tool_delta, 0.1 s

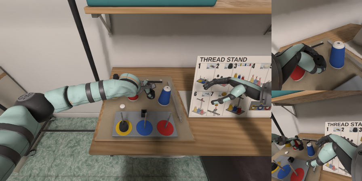R 257 267 251, -76 64 8, 11 0 99, 60, tips 13 3 105, 18 75 105, 3 76 105. L 79 402 381, 54 84 0, -1 0 -100, 34, tips 13 -15 104, 18 -61 105, 3 -63 106. Base. Head 0 31. Camera 1272, 0 71 70, 100 0 0

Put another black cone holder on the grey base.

R500500500500500500501t500500499i500501501m500500500 L531536478501500498485t501490498i500507499m500505499 B500500500
